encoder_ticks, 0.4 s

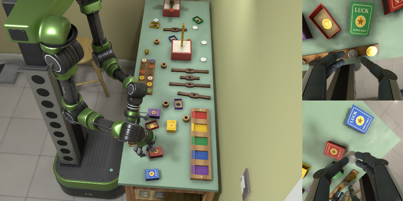R joints 29 -10 122 38 -95 117, 399 -320 842, 0 0 -100, -73 -68 0, 15, tips 0 -18 145, 12 14 147, -12 14 147. L joints -51 6 99 32 -80 128, 324 -171 811, 0 0 -100, -25 -97 0, 38, tips 0 28 145, 12 -27 147, -12 -27 147. Torso joints 610. Base. Camera 508 -1160 2259, -6 63 -77, 100 9 0
2377,1932,3433,2479,965,3385,15,0,-18,145,12,14,147,-12,14,147,1467,2114,3179,2408,1133,3506,38,0,28,145,12,-27,147,-12,-27,147,610,0,0,2048

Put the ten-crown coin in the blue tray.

2378,1932,3433,2479,965,3384,0,0,-8,141,12,6,144,-12,5,144,1468,2113,3155,2411,1153,3492,28,0,22,145,12,-22,147,-12,-22,147,610,0,0,2048
